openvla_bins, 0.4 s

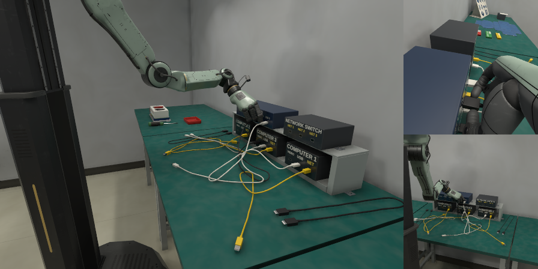R 255 -58 1038, 48 82 31, 17 26 -95, 11, tips 16 36 127, 23 77 130, 8 55 76, -13 52 67. Base. Camera 1211, -2 -95 -30

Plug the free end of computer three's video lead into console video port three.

113 109 118 128 127 128 36 131 126 129 128 131 128 128 126 137 128 125 136 128 128 128
